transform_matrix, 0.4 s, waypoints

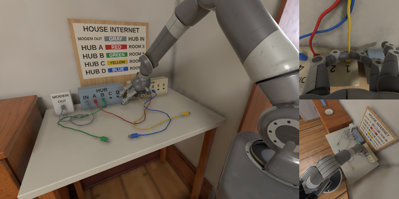R 734 -202 864, 47 -15 -87, 37 93 4, 0, tips 0 -13 157, 30 101 173, 0 9 159, -30 103 173. Base. Camera 165 402 1223, 55 -72 -42, -79 -61 1
matrix: -0.804 0.366 0.469 0.734 0.337 0.930 -0.149 -0.202 -0.490 0.039 -0.871 0.864; gripper: 0.000; thumb: 0.000 -0.013 0.157; index: 0.030 0.101 0.173; middle: 0.000 0.009 0.159; ring: -0.030 0.103 0.173
base: 0.000 0.000 0.000

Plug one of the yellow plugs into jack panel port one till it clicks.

matrix: -0.797 0.371 0.476 0.729 0.341 0.928 -0.153 -0.199 -0.498 0.041 -0.866 0.872; gripper: 0.031; thumb: 0.000 -0.030 0.159; index: 0.030 0.124 0.158; middle: 0.000 0.027 0.160; ring: -0.030 0.123 0.158
base: 0.001 0.000 -0.001
